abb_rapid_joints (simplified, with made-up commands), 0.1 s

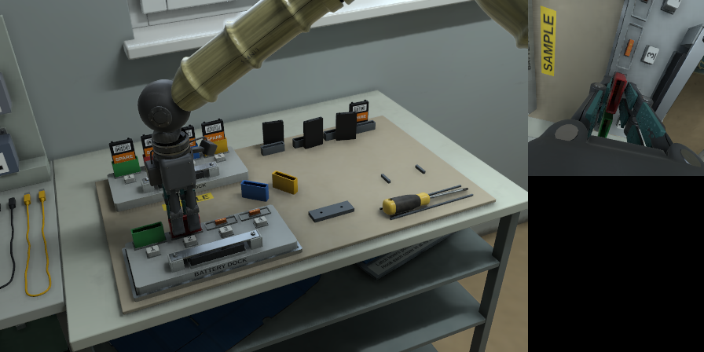R joints 124 -4 38 81 144 55 158, 801 126 72, 0 0 -100, -94 33 0, 24. Torso joints 500. Base. Camera 71 503 667, 66 -52 -54, -64 -76 -5
MoveAbsJ [124.4,-3.6,37.7,80.9,144.0,54.6,157.8], v10, fine, tool0;
g_MoveTo 24.5;
Set_torso [499.8];
Set_base [0.0,0.0,0.0];

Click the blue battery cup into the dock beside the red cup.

MoveAbsJ [124.8,-3.9,37.2,80.9,144.8,54.6,157.5], v20, fine, tool0;
g_MoveTo 30.6;
